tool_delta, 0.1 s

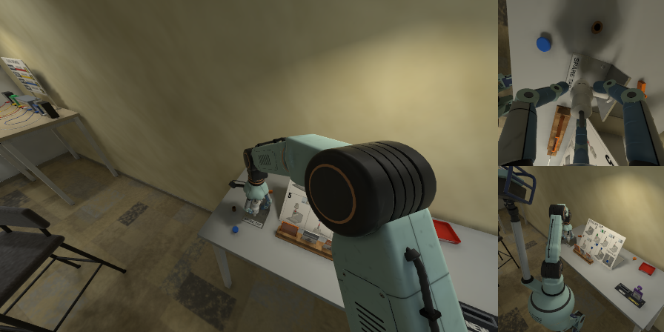R 25 574 421, -1 100 -1, 61 1 79, 45, tips 0 -30 147, 27 15 146, -26 16 147. Base. Camera 666, 0 65 76, 100 0 0

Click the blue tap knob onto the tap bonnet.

R500500490500500497496t500503499i497499499m503498499 B500500500
